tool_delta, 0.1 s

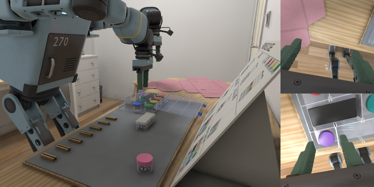R 12 193 849, 0 100 -1, -44 0 -90, 45. L 75 95 1018, 5 100 -2, -44 0 -90, 90. Base. Camera 265, 0 26 97, 100 0 0

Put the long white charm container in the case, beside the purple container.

R520539490500500500540 L500500500 B500500500
